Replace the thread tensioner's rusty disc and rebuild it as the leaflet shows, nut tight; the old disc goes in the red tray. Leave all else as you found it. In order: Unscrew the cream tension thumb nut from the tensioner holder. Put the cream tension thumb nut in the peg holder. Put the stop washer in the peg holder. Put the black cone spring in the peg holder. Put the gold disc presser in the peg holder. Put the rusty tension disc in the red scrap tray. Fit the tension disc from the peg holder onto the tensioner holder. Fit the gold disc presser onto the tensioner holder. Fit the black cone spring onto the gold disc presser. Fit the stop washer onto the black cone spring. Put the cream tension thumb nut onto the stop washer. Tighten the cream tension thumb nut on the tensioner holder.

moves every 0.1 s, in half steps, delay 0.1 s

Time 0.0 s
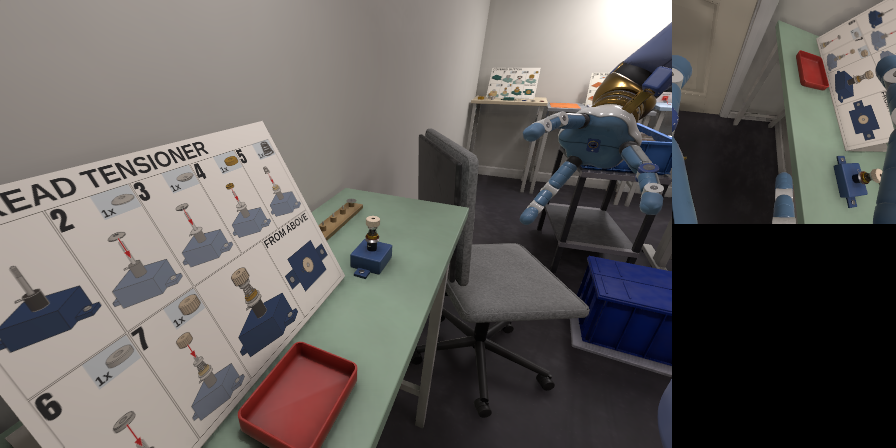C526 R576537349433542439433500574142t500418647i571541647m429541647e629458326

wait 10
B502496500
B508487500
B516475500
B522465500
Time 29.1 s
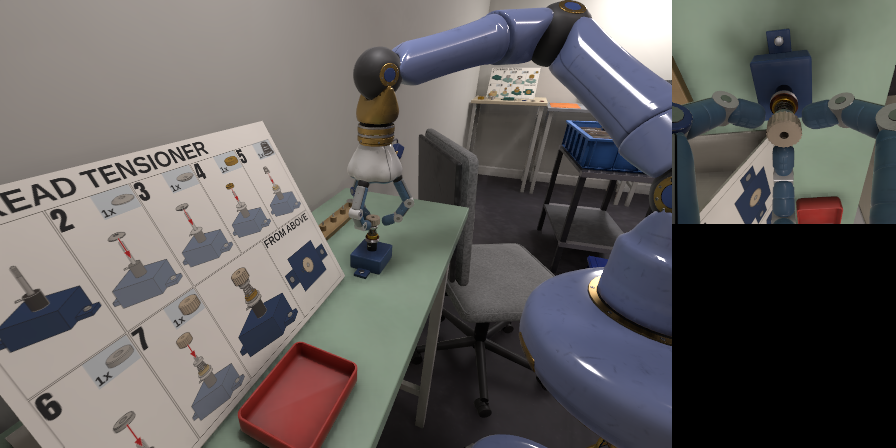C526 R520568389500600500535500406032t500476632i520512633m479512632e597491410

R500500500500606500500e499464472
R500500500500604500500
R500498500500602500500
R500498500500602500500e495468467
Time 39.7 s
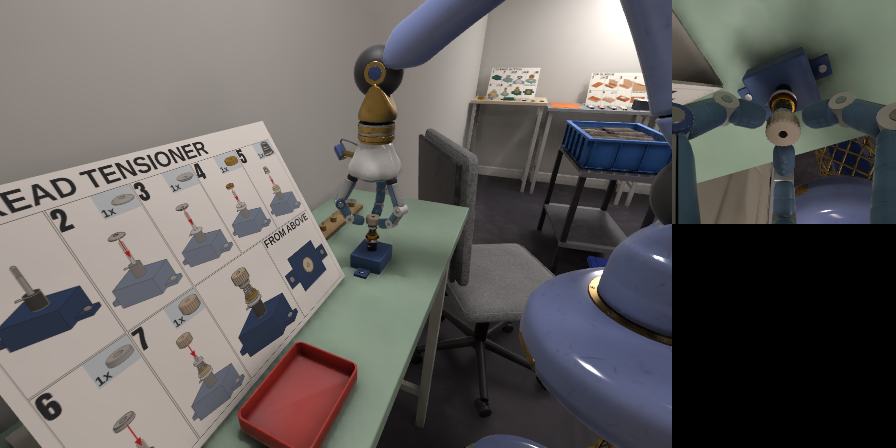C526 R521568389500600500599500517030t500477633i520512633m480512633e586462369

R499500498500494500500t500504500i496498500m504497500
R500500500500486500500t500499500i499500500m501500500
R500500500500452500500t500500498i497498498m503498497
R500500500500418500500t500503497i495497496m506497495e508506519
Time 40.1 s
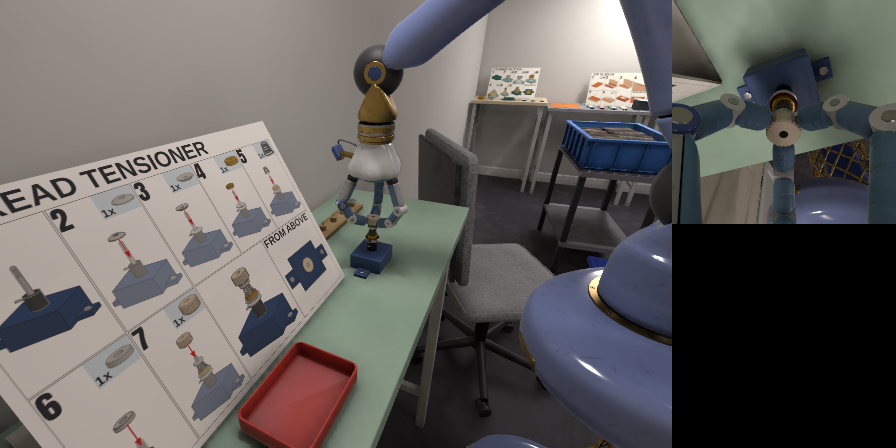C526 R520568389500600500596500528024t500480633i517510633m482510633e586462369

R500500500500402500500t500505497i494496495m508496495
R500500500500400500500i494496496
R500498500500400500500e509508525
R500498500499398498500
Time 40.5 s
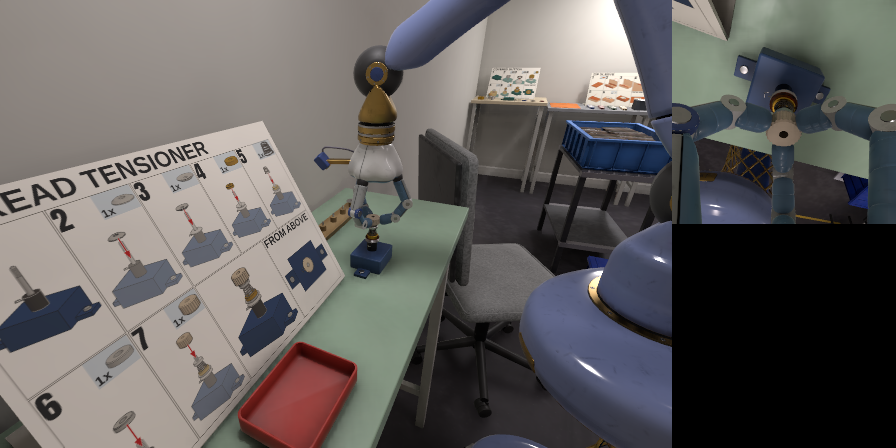C526 R521568389500600500552500585021t500481631i515510631m484508631e588463373

R500498500499400498500
R500500500500398500500e510510530
R500500500498400501500
R500498500498400501500
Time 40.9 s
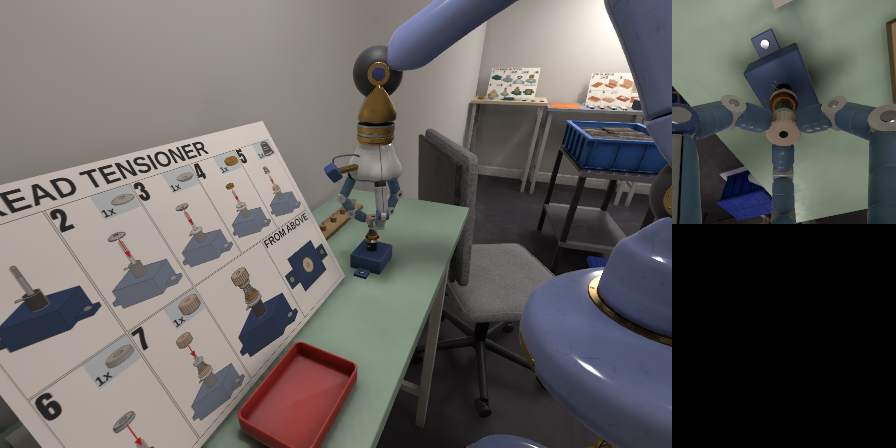C526 R520568389500600500476500597021t500481631i515510631m484508631e590465379

R500498500500400500500e511516531
R500500500499400498500
R500500500499398498500
R500500500500400500500e511522536
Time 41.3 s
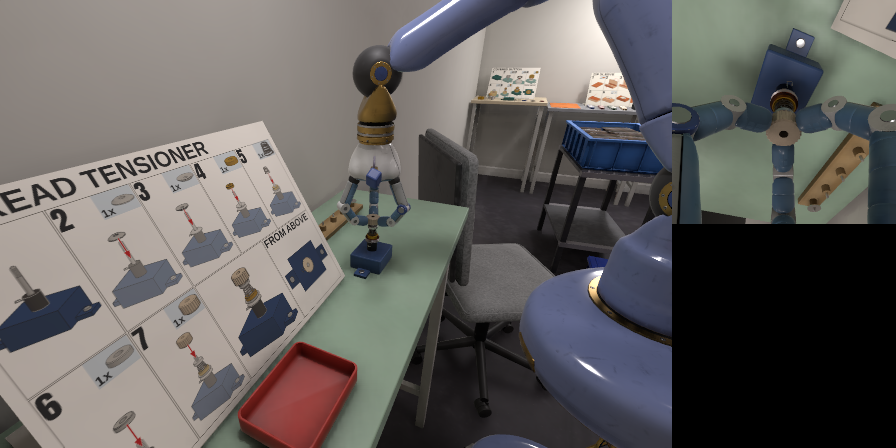C526 R520568389501600500415501552021t500481631i516509631m484508631e592469386

R502500499500400500500
R500500500500400500500e509528539
R500500500499398498500
R501500502499398498500
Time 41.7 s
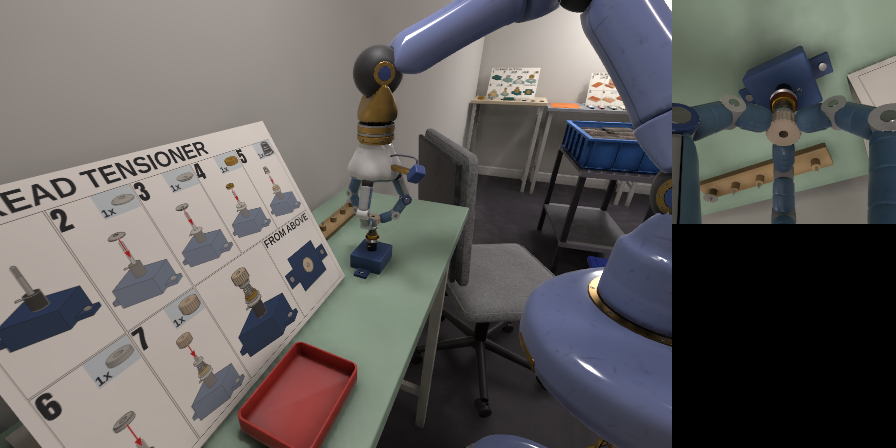C526 R520568389500600500403500477021t500481631i516509631m484509631e595474394

R500500500500400500500e507534536
R500498500500408500500
R500494500500444500500
R500490500500482500500
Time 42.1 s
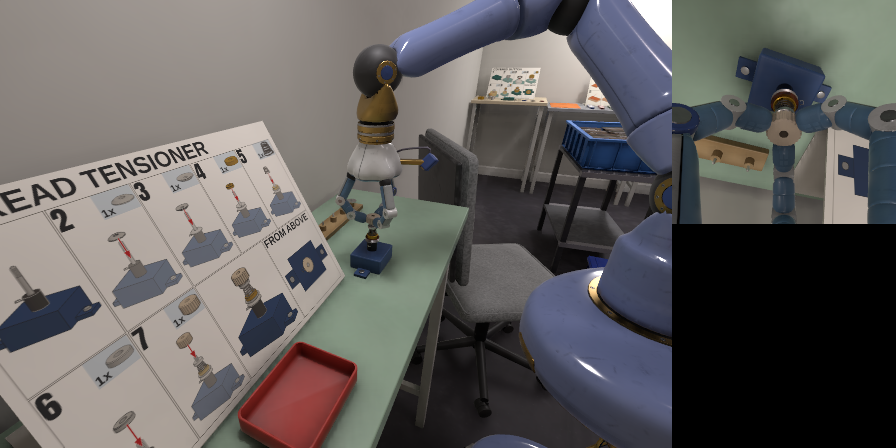C526 R520567389500600500441500419021t500481631i516509631m484509631e596481402

Rt500503498i495497497m505497497
Rt500502499i497498498m504498498
hold
hold
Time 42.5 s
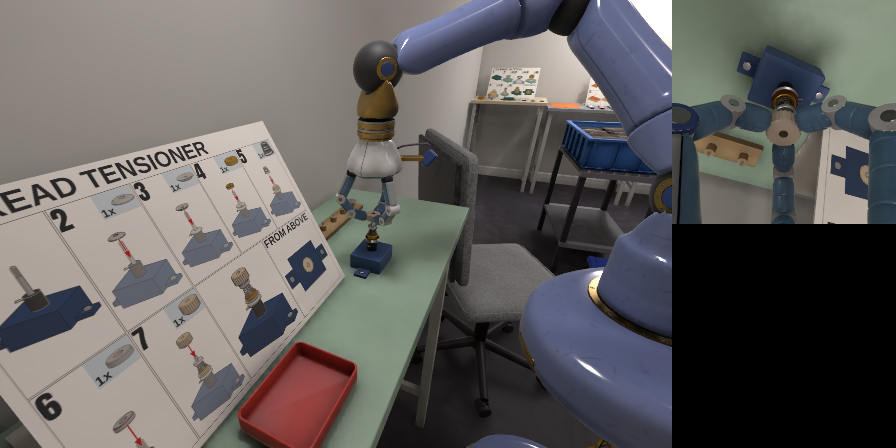C526 R520566389500600500444500417021t500481631i516509631m484509631e597481402

R501490497i496498498
R499480498
R494478502500502500500
R485480510500506500500
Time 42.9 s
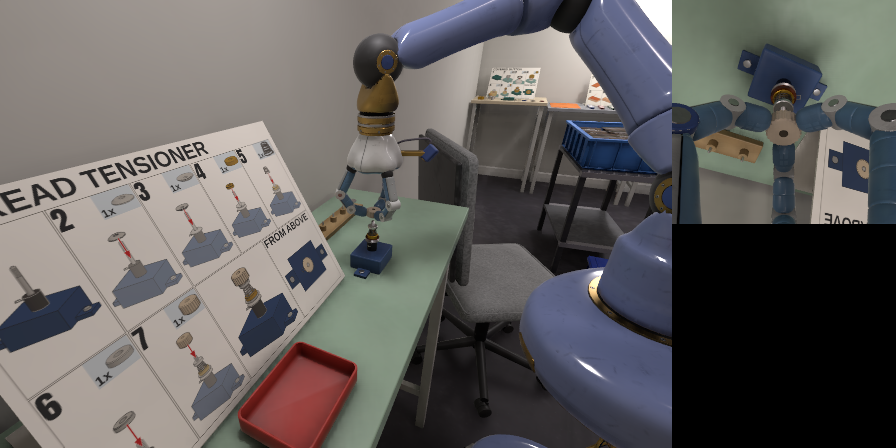C526 R520564389500600500443500418021t500481632i516509631m484509632e597481401

R469488518500510500500
R455496527500514500500
R439506535500520500500e448530508
R427518543500524500500e436542508
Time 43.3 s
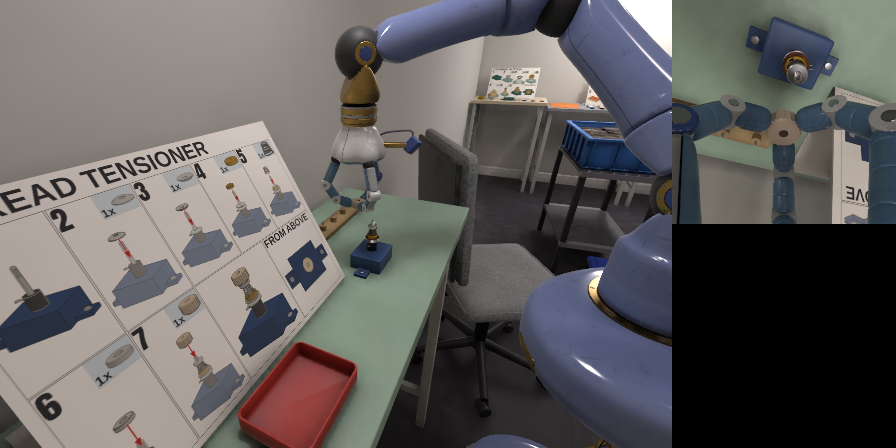C526 R512562394501600500436500423021t500481632i516509631m484509632e592482401

R422530546501524502500t500503498i495498498e431546504
R423540543501526502500t500504498i494497497m505497497e432550502
R437546536503524501500t500504497m506496496e440548499
R452550529504520502500
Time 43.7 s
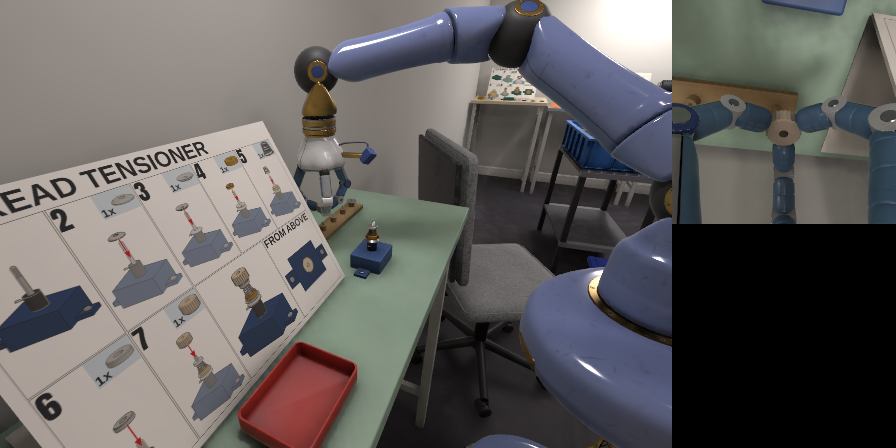C526 R496569404501600499423500437021t500481631i516509632m484509631e577493402

R470540517502514503500
R486528507501510502500m506497497
R495518503t500503499i495498498m504498498
R498510501501502502500t500502499i497498498m503498498
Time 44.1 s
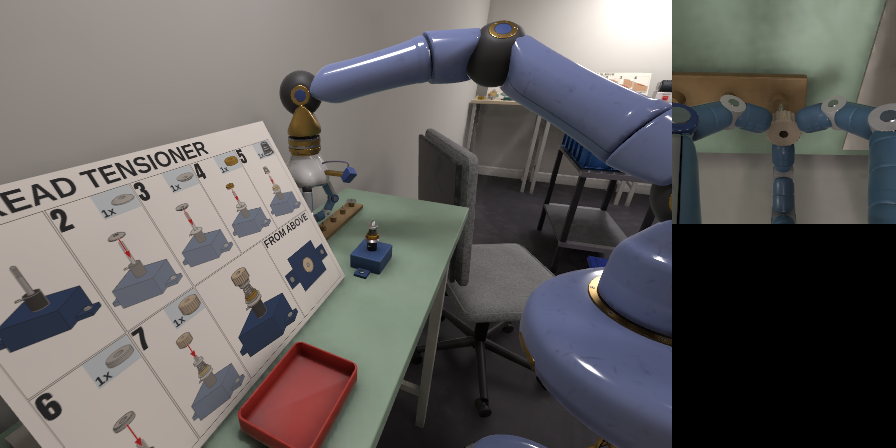C526 R490577407501600499417501445021t500481631i516509632m484509631e569500402

hold
hold
hold
R503502501
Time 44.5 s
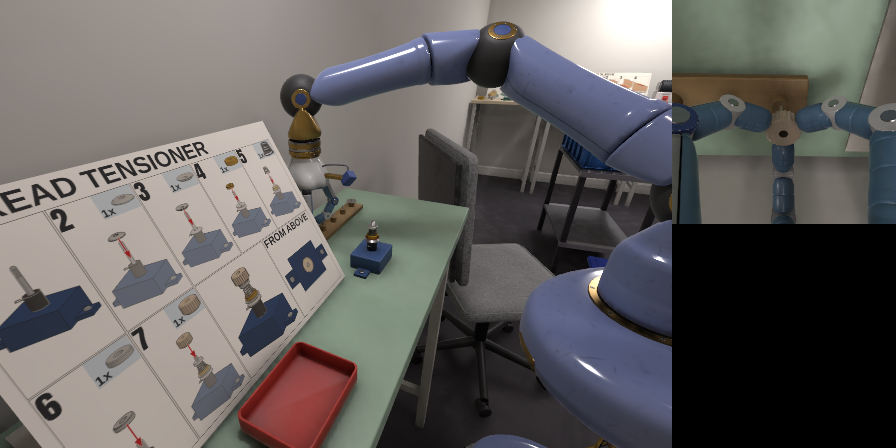C526 R490578407501600500416500445021t500481631i516509632m484508631e569500402

R504504502
R502508503
R501512502
R500514500
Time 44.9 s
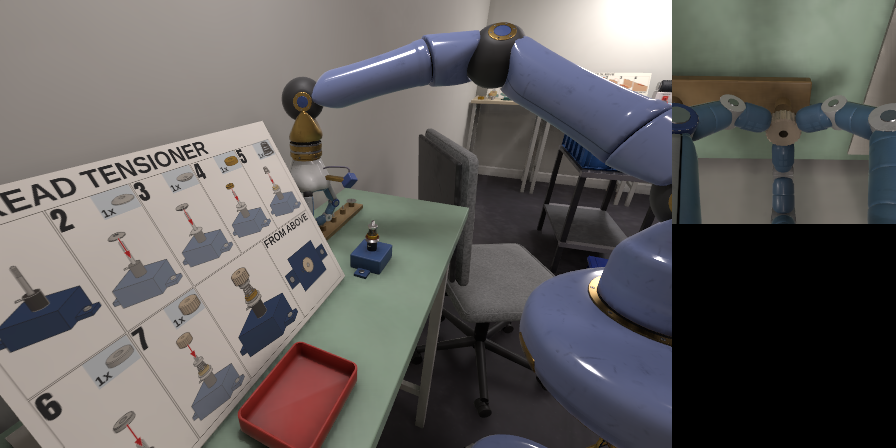C526 R491579407500600500416500445021t500481631i516509632m484508631e569500403

R500514500
R500514500
R500512500
hold
